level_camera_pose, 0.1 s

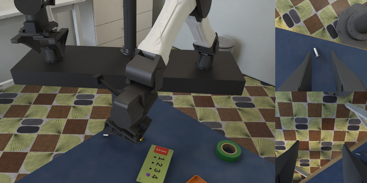R -263 328 703, 2 100 -3, 100 -2 -9, 75. L -81 494 538, -35 92 19, 45 -1 89, 34. Camera 525, 0 57 82, 100 0 0
R434582426502600497600498491075 L480623385465592519545499589034

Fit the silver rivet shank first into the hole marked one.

L480624385464592516536498593034
